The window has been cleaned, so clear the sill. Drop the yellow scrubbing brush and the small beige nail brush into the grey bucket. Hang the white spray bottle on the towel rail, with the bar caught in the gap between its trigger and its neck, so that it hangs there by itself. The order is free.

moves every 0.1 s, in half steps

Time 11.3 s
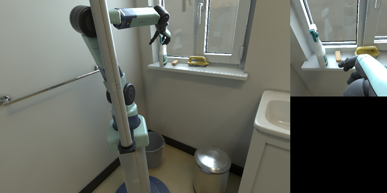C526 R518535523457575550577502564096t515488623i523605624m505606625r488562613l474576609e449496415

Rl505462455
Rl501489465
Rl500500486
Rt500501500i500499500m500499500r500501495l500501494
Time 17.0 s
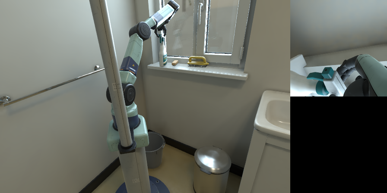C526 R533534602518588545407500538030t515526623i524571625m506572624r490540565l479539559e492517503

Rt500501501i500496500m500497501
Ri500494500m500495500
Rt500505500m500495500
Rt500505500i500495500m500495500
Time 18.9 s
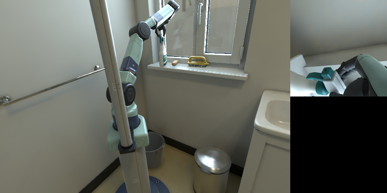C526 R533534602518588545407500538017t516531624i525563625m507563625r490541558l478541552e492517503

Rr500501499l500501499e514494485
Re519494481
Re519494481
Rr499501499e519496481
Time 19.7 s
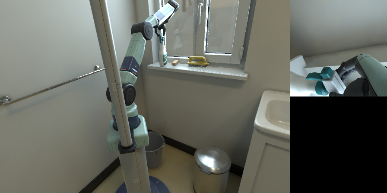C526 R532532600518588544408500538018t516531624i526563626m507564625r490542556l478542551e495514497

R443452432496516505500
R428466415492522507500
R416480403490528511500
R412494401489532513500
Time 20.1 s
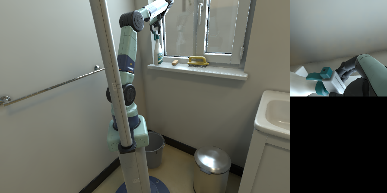C526 R521526587520590539413498549017t516531624i526563626m508563625r490542556l478542551e481500481

R411502402488536514500
R411508406488538514500
R411514411486540515500
R415520416486542515500
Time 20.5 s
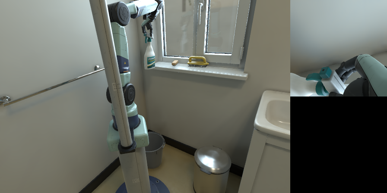C526 R505528569519594528427495568017t516531624i526563626m508563625r490542556l478542551e467492459

R418522421487542517500
R419522423489540516500
R421522426490540518500
R419522427490540518500t506538481m498482492
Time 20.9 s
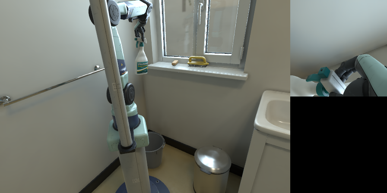C526 R491533555516597517447494584017t516531624i526563626m508563625r490542556l478542551e459490439

R420522429491542520500
R421520431494542520500e462518406
R424520431494542520500e464522409
R424520431495542519500e465526411
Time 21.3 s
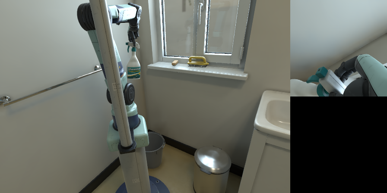C526 R476538543508599510471493595018t516531624i526563626m507563625r490542556l478542551e453493422

R425522433496542521500e465530414
R423520434496542521500
R426522435497542523500
R426520435499542522500
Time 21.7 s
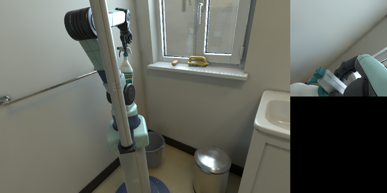C526 R463543531498600507497493600018t516530624i526563626m507563625r490542556l478542551e446499407

R427520437501542521500
R428518438501540521500
R428520438502540522500
R428520438502540522500e424572436
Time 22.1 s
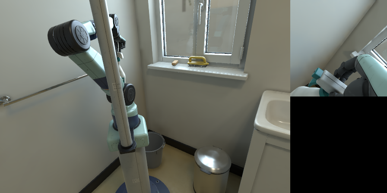C526 R449547520488599509523494597018t516530624i525563626m507563625r490542556l478542551e435509394

R428520438502542522500
R429520440503542521500
R433520442503540521500
R438518447502536520500
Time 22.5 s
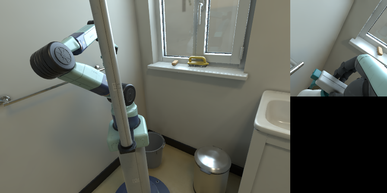C526 R436551509479596516547496588018t516530624i525563626m507563625r490542556l478542551e421524383

R448514456503532517500
R459508466503524512500
R473504479501516509500
R487500489i495478491
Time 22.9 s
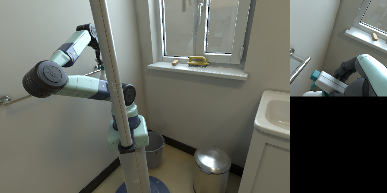C526 R428554503475594521561499579018t516530624i525563626m507563625r490542556l478542551e414536378

hold
R501496497501500502500t507539480
hold
hold
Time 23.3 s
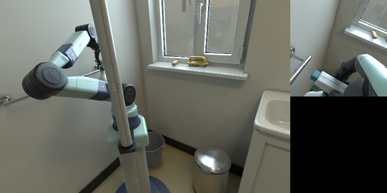C526 R427554502474594521562500578017t516530624i525563626m507563624r490542556l478542551e413537378

R485498509
R467500520499502498500
R451504532496504498500
R443506537495504496500e466488537
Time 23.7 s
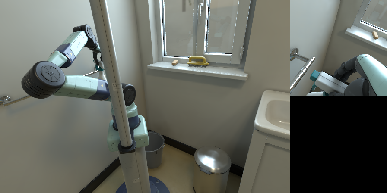C526 R423555505476595520563499578017t516530624i525563626m507563624r490542556l478542551e411536380

R444504538
R447502536
R457502533500500500500
R461504528
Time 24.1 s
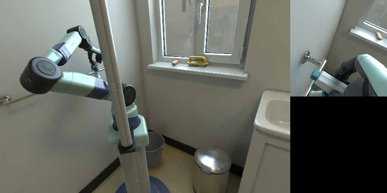C526 R413557512477596519564500577018t517530624i525563626m507563625r490542556l478542551e406534386

R473512521
R484518512
R493524504m498484493
R497526502
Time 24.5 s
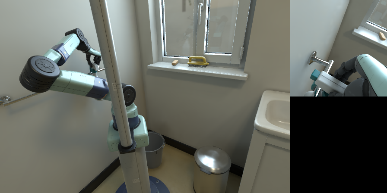C526 R410560514478596519564500577018t517530624i525563626m507563625r490542556l478542551e404533388

R498524501
R497520502
R498516501501500502500
R498514501
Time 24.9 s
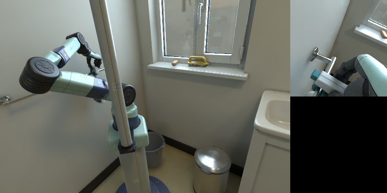C526 R409565515477596519564500577018t517530624i525563626m506563624r490542556l478542551e404534387

R498508501e495510499
R497502499501500502500e493508500
Re496506500
hold
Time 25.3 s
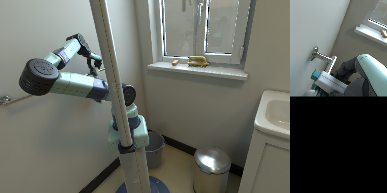C526 R409566515477595520564499577017t516530624i525563626m506563625r490542556l478542551e403536387

hold
R500496500
hold
hold
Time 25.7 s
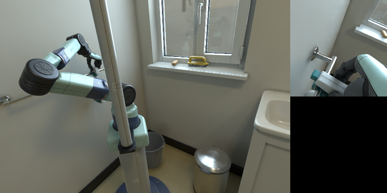C526 R409566515477595520564499577017t516530624i525563626m506563625r490542556l478542551e403536387

hold
R500496500
hold
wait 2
R500500500500500500500t504529488i497483494m500489496
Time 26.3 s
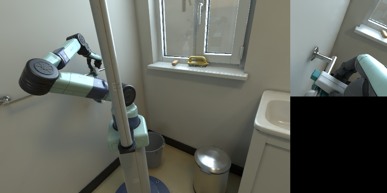C526 R409566515477595520564499577018t516530624i525563626m506563625r490542556l478542551e403535387

Rt501509498i499495499m500497499
Rt500499500i500501500m500501500
Rt500497500i500503500m499503500
Rt501495500i500505500m500505500
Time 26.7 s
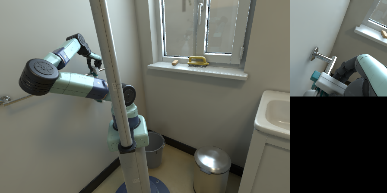C526 R409566515477595520564499577023t516527625i525565626m506566625r490542556l478542551e403536387

Rt500492499i499509499m500510500r500499504l500500503
Rt500494499i499506499m500506500l501498505
Rt499498500i499503500m500502501r500499507l500499503
Rm500499500r500499505l501498504
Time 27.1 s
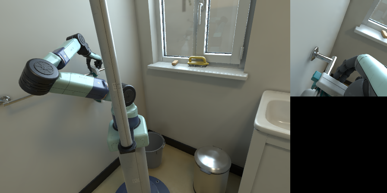C526 R409566515477595520564499577036t515521624i524572625m506572625r490541562l478540555e403535387

Ri500499500r500499505
Rr500500502l501499503
Rr500500502
Rr500500501l500500501
Rl500500501
R502496499t500493500i500508500m500507500
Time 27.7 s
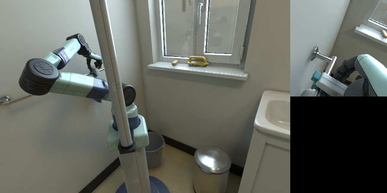C526 R409566515477595520564499577035t515522624i524571625m506572625r490540566l478539559e403535387

R504478495t500492500m500508500
R514456492t500498500i500502500m500502500
R537432492501500497500
R564426499501500495500
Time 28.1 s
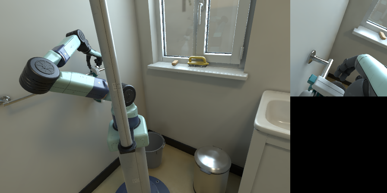C526 R411559514477595520564499577044t515517625i524576625m506576625r490540566l478539559e405534387

R593446512501500490500t500501500e511468519
R614474527502500487500
R626496534503502486500
R629502537505502485500
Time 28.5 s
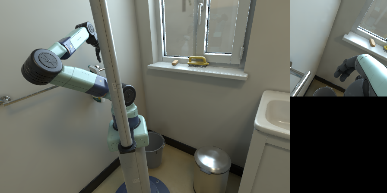C526 R430552517483596521563494577042t515518625i524575625m506575625r490540566l478539559e407527391

R629504537504502484500
R630504538504500484500e515450549
R630504538504500484500
R630502538504502484500
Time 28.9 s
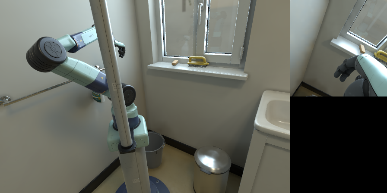C526 R453553524492597523563487577042t515518625i524575625m506575625r490540566l478539559e411518399

R628502538503502486500
R629502539503502486500
R630504538503500486500
R630504538504500484500
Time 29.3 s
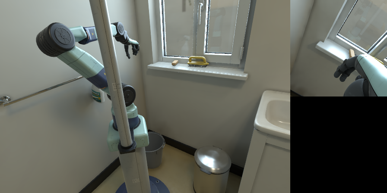C526 R476553531500597524562481576042t515518625i524575625m506575625r490540566l478539559e419507410

R630504538505500485500
R629502539505502485500
R629502539503502486500e567454569
R629502539503500486500e572460569
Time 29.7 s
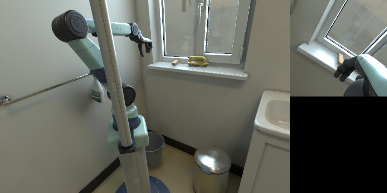C526 R500554538508596526560474576042t515518625i524575625m506575625r490540566l478539559e431498421

R630502538503500486500
R630502538503500486500
R630502538503502486500
R630502538502500487500
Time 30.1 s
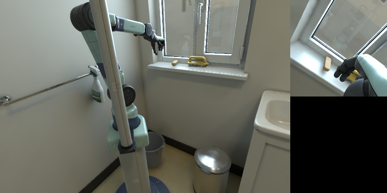C526 R523554545516595528558468575042t515518625i524575625m506575625r490540566l478539559e446492433

R629504537502500487500
R629504537503500489500
R629504537504500488500
R630502538503500489500
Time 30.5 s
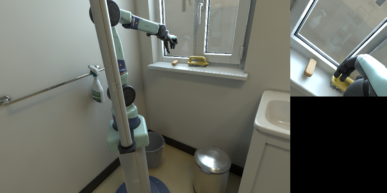C526 R546554552522593529555464575042t515518625i524575625m506575625r490540566l478539559e461490445

R630502538502500487500
R630502538502500487500
R629504539503500489500
R626506539503500489500e603528543
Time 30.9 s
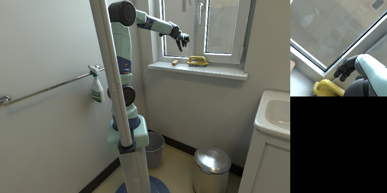C526 R570555559528591529552460575042t515518625i524575625m506575625r490540566l478539559e478492456

R618518537504500491500e604532538
R602532534502500492500e596536531
R570544528
R540544520
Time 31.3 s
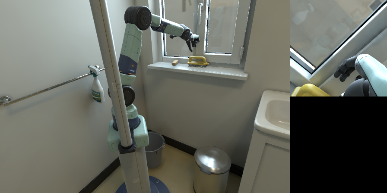C526 R588560565532590530550457575042t515518625i524575625m506575625r490540566l478539559e495498462

R515530510
hold
R500504500
hold
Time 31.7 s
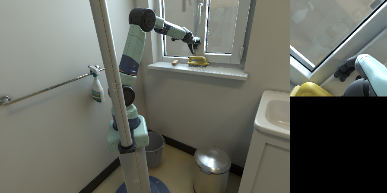C526 R590563566533590530550456575042t515518625i524575625m506575625r490540566l478539559e498500463

hold
R488506514499502498500
R475516529
R472534538498502497500
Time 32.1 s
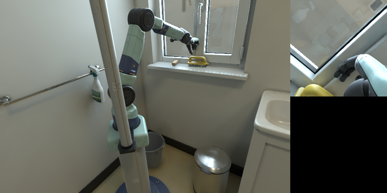C526 R588565569534589530551456574042t515518625i524575625m506575625r490540566l478539559e497500465

R483550534
R497556525
R506552517t500501500
R509542511t500509499i500496500m500497500r500500499l500500499
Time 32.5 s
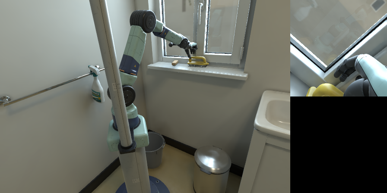C526 R587574573534589529550456575041t515519625i524575625m506575625r490540566l478539559e499502470

R509534507t500503500i500497500m500498500r501500500l501500500
R505522504t500511498i500495499m500495499r500500499l501500499
Rt500497500i500501500m500499500r500500501l500500501
Ri500501500
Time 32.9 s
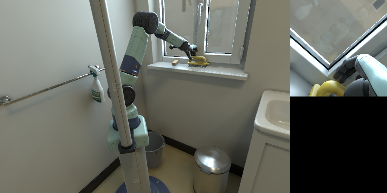C526 R588578574535589529550456574032t515525624i524572625m506571625r490540566l479539559e502504471

R500500500t500501501i500497501m500497501
Rt500503500i500496500
Rt500504500i500495500m500496500r500500499
Rt500504500i500495500m500495500
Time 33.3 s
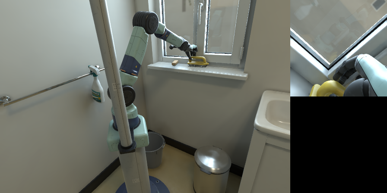C526 R588578574535589529550456574026t515526624i524568625m506568625r490540566l478539560e502504471

Ri500495500m500495500
Rt500503500i500495500m501500500
Rt500501500i500499500m500499500
Rt501512496i499495498m500494497r500500499l501500498
Rt502523492i498489496m499488495r500500497
